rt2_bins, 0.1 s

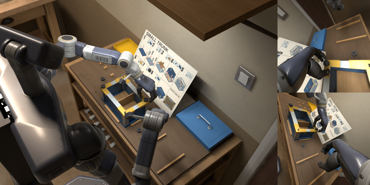R 412 -148 218, 0 0 -100, 77 63 0, 34, tips 15 22 124, 23 71 126, 7 72 125, -10 40 66, -21 39 59. L 522 54 138, 0 0 -100, -50 86 0, 35, tips 16 -22 124, 23 -74 125, 6 -71 125, -9 -40 63, -22 -40 56. Base. Camera -33 -647 1222, 38 53 -76, 81 -59 0

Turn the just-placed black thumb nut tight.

0 128 128 128 128 128 128 164 128 128 128 128 128 128 128 128 128 128 128 128 128 128 128 128 128 128 128 128 128 163 128 128 128 128 128 128 128 128 129 128 128 129 128 129 129 128 128 128
